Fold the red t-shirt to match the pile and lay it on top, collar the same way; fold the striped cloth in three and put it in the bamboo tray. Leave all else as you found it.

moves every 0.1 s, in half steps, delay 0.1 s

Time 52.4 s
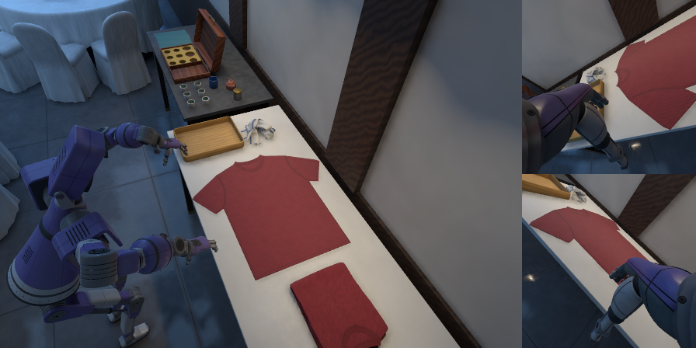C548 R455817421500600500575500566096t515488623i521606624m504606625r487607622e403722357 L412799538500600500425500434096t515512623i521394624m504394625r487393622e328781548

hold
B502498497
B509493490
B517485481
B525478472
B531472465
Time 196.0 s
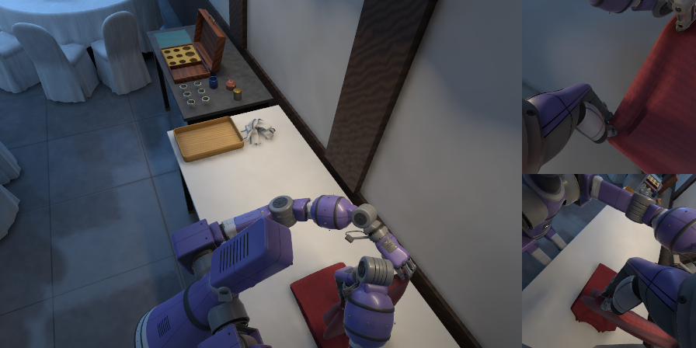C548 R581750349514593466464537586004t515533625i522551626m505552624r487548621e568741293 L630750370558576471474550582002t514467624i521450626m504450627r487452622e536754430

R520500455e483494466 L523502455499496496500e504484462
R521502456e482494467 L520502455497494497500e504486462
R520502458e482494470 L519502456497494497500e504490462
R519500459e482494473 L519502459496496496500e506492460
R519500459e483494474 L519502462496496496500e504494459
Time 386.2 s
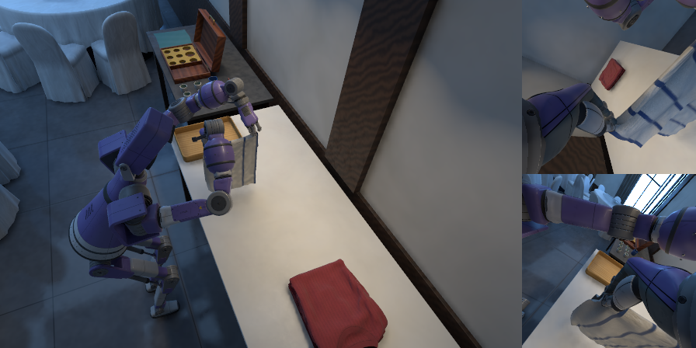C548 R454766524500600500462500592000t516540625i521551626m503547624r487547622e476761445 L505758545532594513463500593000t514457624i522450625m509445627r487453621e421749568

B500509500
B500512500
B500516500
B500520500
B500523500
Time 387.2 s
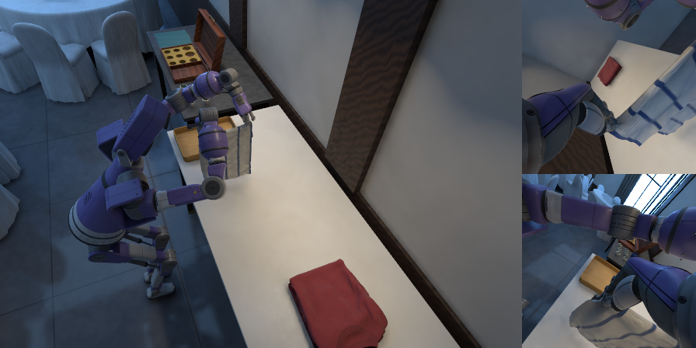C548 R444766548500600500462500592000t516540625i521551626m503547624r487547622e468761467 L495758569532594513463500593000t514457624i522450625m509445627r487453621e412749589

B501536500
B500537500
B500537500
B500538500
R499500501 B500538500
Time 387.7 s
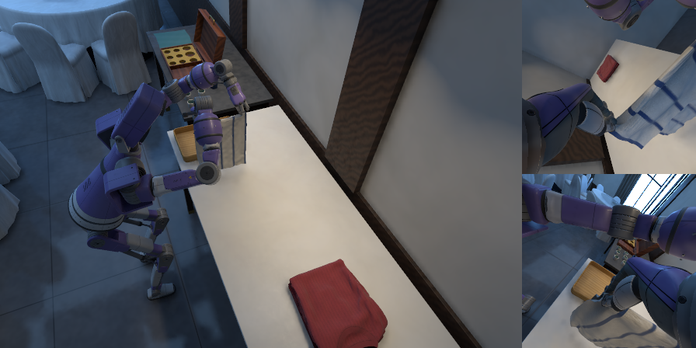C548 R437766565500600500462500592000t516540625i521551626m503547624r487547622e460761486 L488758586532594513463500593000t514457624i522450625m509445627r487453621e404749608

B500538500
B500537500
B500535500
B500533500
B500532500
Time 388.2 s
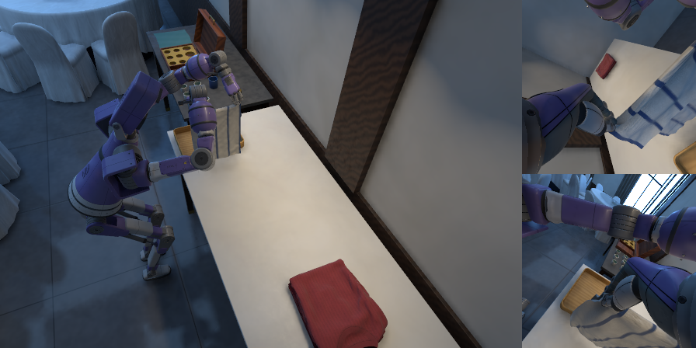C548 R430766583500600500462500592000t516540625i521551626m503547624r487547622e452761504 L481758604532594513463500593000t514457624i522450625m509445627r487453621e397749627

B500529500
B500526500
B500523500
B500520500
B500517500
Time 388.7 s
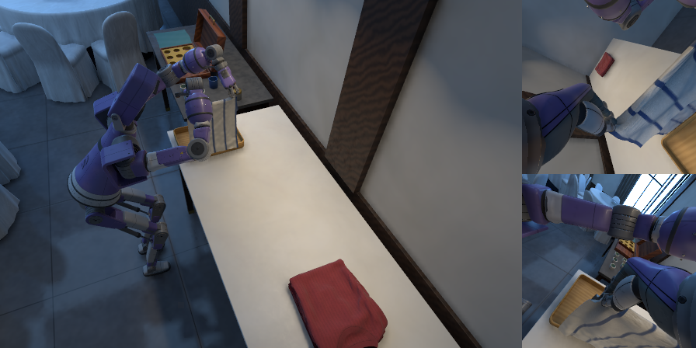C548 R424766596500600500462500592000t516540625i521551626m503547624r487547622e447761517 L475758617532594513463500593000t514457624i522450625m509445627r487453621e391749640

B500513500
B500509500
B500505500
hold
hold
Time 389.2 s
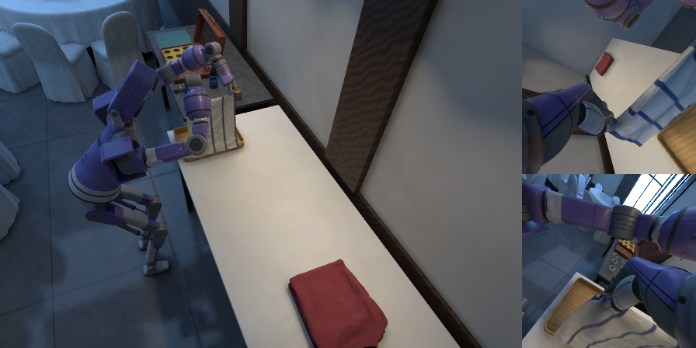C548 R423766600500600500462500592000t516540625i521551626m503547624r487547622e445761521 L473758621532594513463500593000t514457624i522450625m509445627r487453621e390749644

hold
hold
hold
hold
hold
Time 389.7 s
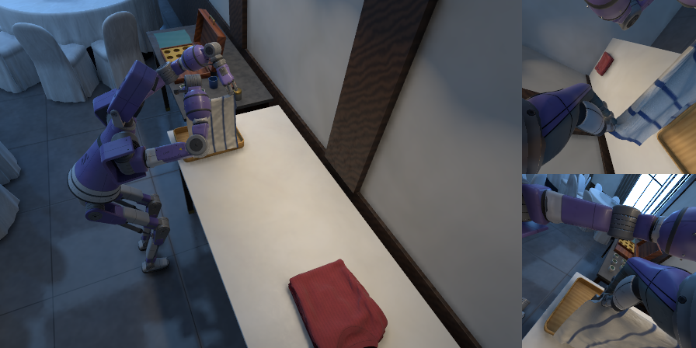C548 R423766600500600500462500592000t516540625i521551626m503547624r487547622e445761521 L474758621532594513463500593000t514457624i522450625m509445627r487453621e390749644

hold
hold
R497504506 L497504506
R493510510 L493510513
R491514514500498500500 L491512517499498501500
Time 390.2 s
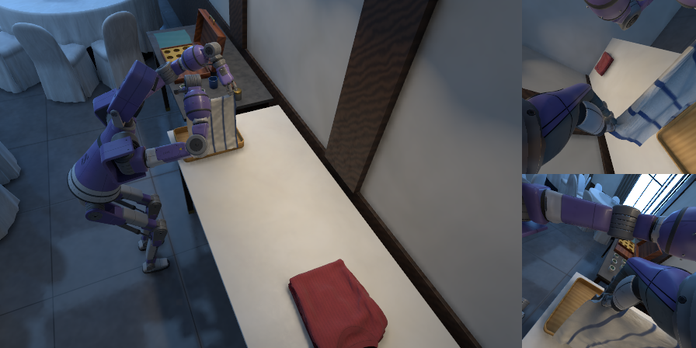C548 R422767602500600500462500592000t516540625i521551626m503547624r487547622e445761522 L473760623532594513462500593000t514457624i522450625m509445627r487453621e389750645

R490514516 L490512518
R490516516 L490514518
R489518517 L489518520501498501500
R489518520 L487518521
R489520520500498500500 L489518520499498501500
